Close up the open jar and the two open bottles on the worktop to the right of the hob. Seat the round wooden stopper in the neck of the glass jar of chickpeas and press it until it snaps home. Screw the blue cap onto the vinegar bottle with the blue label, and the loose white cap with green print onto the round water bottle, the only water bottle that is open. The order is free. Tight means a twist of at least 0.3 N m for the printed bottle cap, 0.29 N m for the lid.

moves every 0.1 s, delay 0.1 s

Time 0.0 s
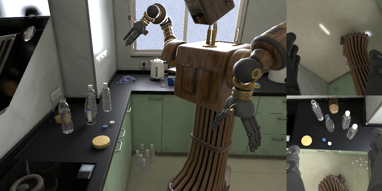C523 R475545566433574495495502600126t500425645i523574647m500574647r477574647e542521647 L578601397500600500435500576126t500576645i523426647m500426647r477426647e647501425

hold
R500498500 L500498500
R500494500e500494500 L500494500e500494500
R500489500e498490501 L501489500e500489499
R501484500e498485501 L500484500e500484499
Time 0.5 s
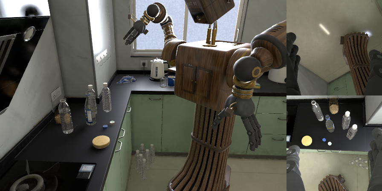C523 R475543566433574495495502600126t500425645i523574647m500574647r477574647e542520647 L578599396500600500435500576126t500576645i523426647m500426647r477426647e647500426

R501479501e502480500 L500479501e500480500
R500475501e506475498 L500475500e501478502
R500475500e508474497 L501475500e501478503
R501478499e504477498 L501478500e500479501
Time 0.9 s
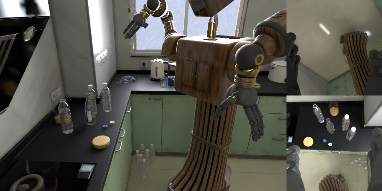C523 R475533566433574495495502600126t500425645i523574647m500574647r477574647e544511647 L578589396500600500435500576126t500576645i523426647m500426647r477426647e647491426

R501480500e499480500 L500480500e500480500
R500480500e499481501 L499480500e500480500
R499479500e500480500 L499479500e500480500
R500480500e498481501 L500480500e500480500
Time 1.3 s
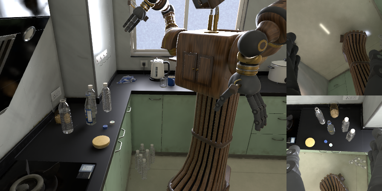C523 R475523566433574495495502600126t500425645i523574647m500574647r477574647e545501646 L578580396500600500435500576126t500576645i523426647m500426647r477426647e647482426

R501480500e498481501 L501480500e500480499
R500480500e499480500 L501480501e500479500
R500480500e500480500 L500480500e500480501
R500480500e501480500 L500479500e500480500
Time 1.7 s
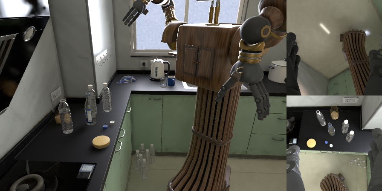C523 R475514566433574495495502600126t500425645i523574647m500574647r477574647e544492646 L578571397500600500435500576126t500576645i523426647m500426647r477426647e647473426

R500480500e500480500 L500480500e500480500
R500479501e500480500 L500480500e500480500
R501481501e499482501 L500481500e500481500
R501481500e500481500 L500480500e500481500
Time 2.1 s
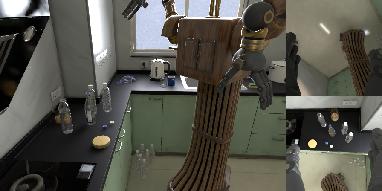C523 R475505566433574495495502600126t500425645i523574647m500574647r477574647e545483646 L578562396500600500435500576126t500576645i523426647m500426647r477426647e647464426

R500481500e499481500 L500481501e500481500
R500481500e498481500 L500482500e500481499
R500484500e494484502 L500484500e499482498
R500489500e491489503 L500488500e499485497
